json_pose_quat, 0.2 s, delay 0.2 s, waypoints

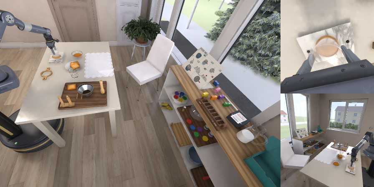R 589 262 90, 0 1 -100, -50 -87 -1, 83. Base. Camera 278 -1300 942, 53 40 -74, 69 -71 11
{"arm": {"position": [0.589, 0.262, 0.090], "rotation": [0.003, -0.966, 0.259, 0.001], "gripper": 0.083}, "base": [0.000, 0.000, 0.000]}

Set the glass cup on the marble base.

{"arm": {"position": [0.589, 0.263, 0.087], "rotation": [0.004, -0.968, 0.253, 0.000], "gripper": 0.072}}
